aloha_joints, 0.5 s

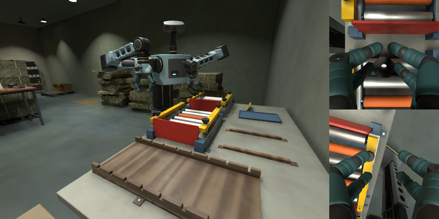R joints 81 100 -64 122 -80 103 -16, 332 -420 260, 0 0 -100, -78 -63 0, 39, tips 19 -28 131, 19 28 131, -19 28 131, -19 -28 131. L joints 107 4 -104 108 -61 99 123, 270 35 189, -20 46 -86, 91 41 1, 5, tips 19 12 128, 19 -9 127, -19 -22 130, -19 22 130. Torso joints 810. Base. Camera 1033 -791 379, -78 55 -28, 58 81 -3
[1.860, 0.072, -1.813, 1.888, -1.072, 1.724, 2.151, 0.05, 0.019, 0.012, 0.128, 0.019, -0.009, 0.127, -0.019, -0.022, 0.130, -0.019, 0.022, 0.130, 1.419, 1.750, -1.123, 2.134, -1.388, 1.805, -0.272, 0.35, 0.019, -0.028, 0.131, 0.019, 0.028, 0.131, -0.019, 0.028, 0.131, -0.019, -0.028, 0.131, 0.810, 0.000, 0.000, 0.000]

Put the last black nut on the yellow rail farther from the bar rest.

[1.785, -0.284, -1.800, 1.684, -1.057, 1.661, 2.253, 0.04, 0.019, 0.013, 0.128, 0.019, -0.009, 0.126, -0.019, -0.009, 0.127, -0.019, 0.010, 0.126, 1.419, 1.746, -1.121, 2.135, -1.387, 1.807, -0.267, 0.35, 0.019, -0.028, 0.131, 0.019, 0.028, 0.131, -0.019, 0.028, 0.131, -0.019, -0.028, 0.131, 0.810, 0.000, 0.000, 0.000]
